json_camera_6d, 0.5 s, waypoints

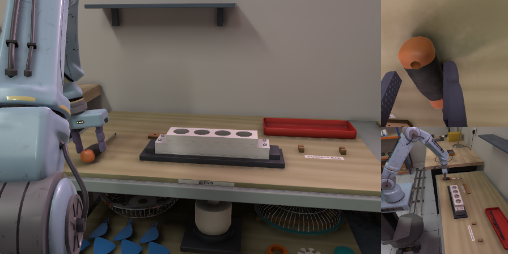R -263 50 882, 15 94 30, -98 9 20, 48. Base. Camera 367, -1 -95 -32
{"arm": {"position": [-0.263, 0.050, 0.882], "rotation": [-0.159, 0.321, -0.934, -0.977, 0.088, 0.196], "gripper": 0.048}, "base": [0.000, 0.000, 0.000]}

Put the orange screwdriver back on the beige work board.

{"arm": {"position": [-0.266, -0.035, 0.848], "rotation": [-0.159, 0.321, -0.934, -0.976, 0.088, 0.197], "gripper": 0.072}, "base": [0.000, 0.000, 0.000]}
